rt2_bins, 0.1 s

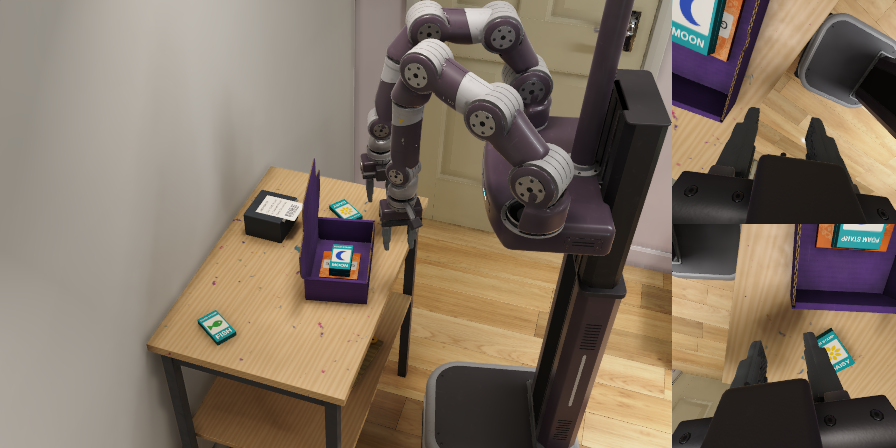R 398 -144 145, -1 1 -100, 97 23 -1, 39. L 339 44 150, 1 0 -100, -97 -23 -1, 49. Base. Camera 318 1453 1403, 9 -76 -65, -99 -11 -1

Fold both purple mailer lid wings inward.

0 137 124 135 133 129 125 148 140 135 137 124 129 125 155 128 128 128
